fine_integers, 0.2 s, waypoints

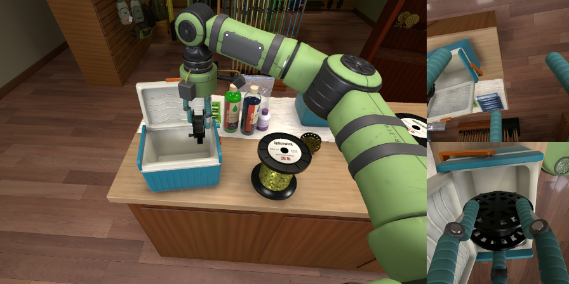R 553 -102 243, -1 -1 -100, -95 -31 1, 47. L 477 264 458, 0 0 -100, 0 100 0, 102. Camera 128 -20 609, 66 -18 -73, -26 -97 0
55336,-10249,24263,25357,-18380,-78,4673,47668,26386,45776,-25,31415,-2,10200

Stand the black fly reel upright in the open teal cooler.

55789,-8780,22831,26037,-17630,-19,3735,47620,26326,45828,-20,31415,-6,10200
